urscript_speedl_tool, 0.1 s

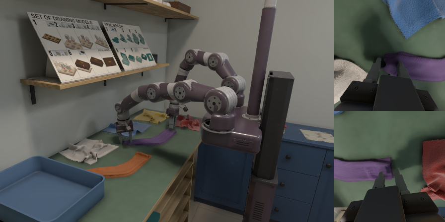R 63 560 1487, -4 99 -9, 38 10 92, 30. L -213 586 1274, 5 98 19, 96 -10 25, 46. Base. Camera 1463, 1 29 96, 100 -5 0

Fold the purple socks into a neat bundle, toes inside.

speedl(in_tool([0.000, 0.000, 0.000, 0.00, 0.00, 0.00]), a=5) # right
rq_move(172) # right
speedl(in_tool([0.002, 0.009, -0.002, -0.01, 0.03, 0.00]), a=5) # left
rq_move(141) # left
set_base([0.000, 0.000, 0.00])
